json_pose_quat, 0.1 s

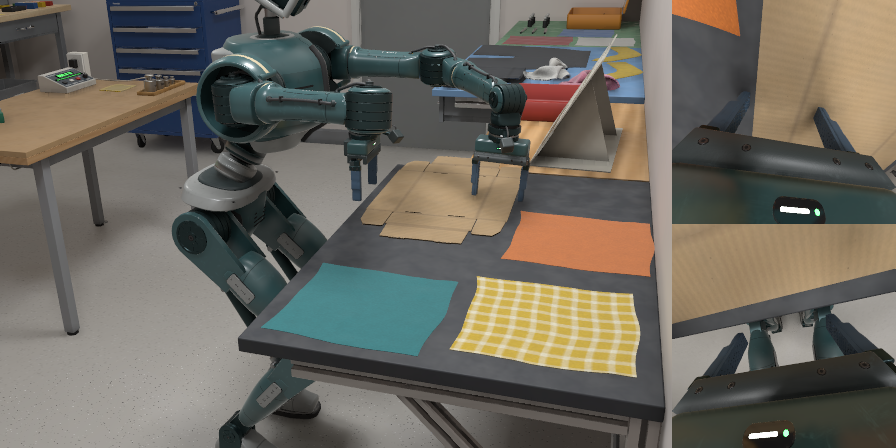R 247 -4 780, 0 0 -100, 3 -100 0, 110. L 554 3 795, -5 0 -100, -100 -2 5, 90. Base. Camera 809 -1572 1358, -35 86 -37, 93 36 -4
{"right": {"position": [0.247, -0.004, 0.780], "rotation": [0.000, 1.000, 0.016, -0.001], "gripper": 0.110}, "left": {"position": [0.554, 0.003, 0.795], "rotation": [0.019, 0.712, -0.701, -0.017], "gripper": 0.090}, "base": [0.000, 0.000, 0.000]}

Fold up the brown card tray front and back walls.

{"left": {"position": [0.546, 0.003, 0.795], "rotation": [0.020, 0.713, -0.701, -0.018]}}
